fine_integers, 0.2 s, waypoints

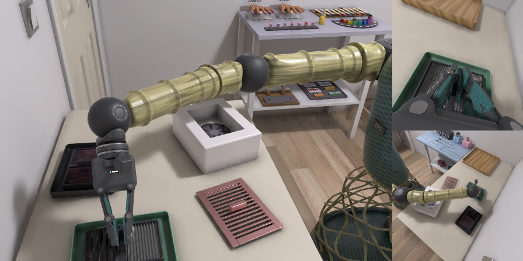R 935 353 859, -6 71 -70, 100 9 1, 11. Camera 844 818 1392, -9 -83 -55, -99 11 0
93517,35297,85866,-16575,-18268,-7015,1083

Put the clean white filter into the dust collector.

92966,34533,88830,-17111,-17887,-7236,18
